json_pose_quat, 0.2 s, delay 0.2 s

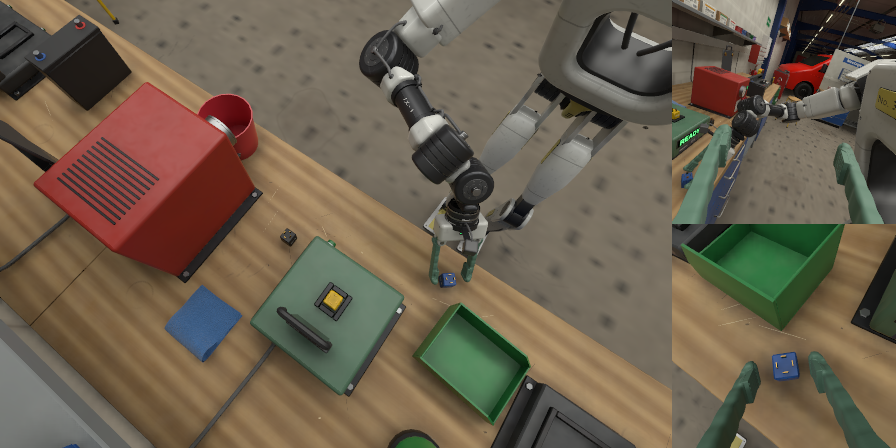R 573 -58 938, 45 37 -81, 64 -77 0, 61. L 348 160 1297, 5 -99 -10, -98 -6 17, 124. Camera 845 -186 1726, -26 -20 -94, -58 81 -1
{"right": {"position": [0.573, -0.058, 0.938], "rotation": [0.105, -0.895, -0.323, -0.290], "gripper": 0.061}, "left": {"position": [0.348, 0.160, 1.297], "rotation": [0.503, 0.577, -0.465, 0.445], "gripper": 0.124}}

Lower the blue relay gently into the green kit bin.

{"right": {"position": [0.578, -0.054, 0.925], "rotation": [0.104, -0.894, -0.323, -0.291], "gripper": 0.050}}
